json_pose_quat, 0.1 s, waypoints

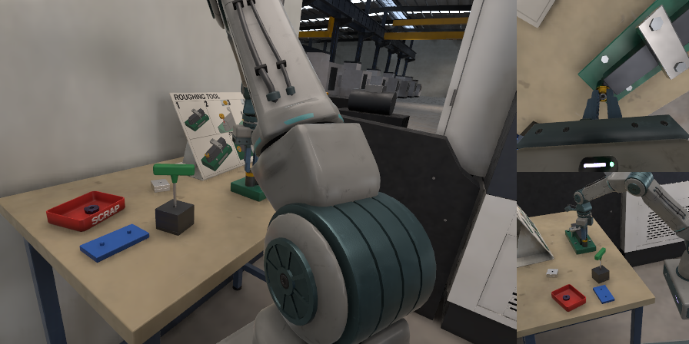R 553 -294 85, 1 0 -100, -37 -93 0, 12. Base. Camera -47 198 338, 71 -62 -32, -63 -77 8
{"arm": {"position": [0.553, -0.294, 0.085], "rotation": [0.000, -0.983, 0.186, -0.005], "gripper": 0.012}, "base": [0.000, 0.000, 0.000]}

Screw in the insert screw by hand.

{"arm": {"rotation": [0.001, -0.990, 0.139, -0.005], "gripper": 0.027}}
